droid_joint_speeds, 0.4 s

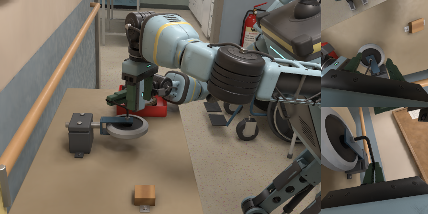R joints 62 18 -40 94 -140 19 -93, 654 -7 127, 73 68 1, 0 -1 100, 6. L joints 124 18 -88 76 96 -96 25, 571 80 169, 1 0 -100, 55 83 1, 70. Torso joints 406. Base. Camera 588 984 580, -8 -90 -43, -100 6 6

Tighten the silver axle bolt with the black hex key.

[-0.16, -0.14, 0.18, 0.10, -0.26, 0.14, 0.03, 1.00, 0.00, 0.00, 0.00, 0.01, 0.00, 0.00, 0.00, 0.36, 0.000, 0.000, 0.000, 0.000]
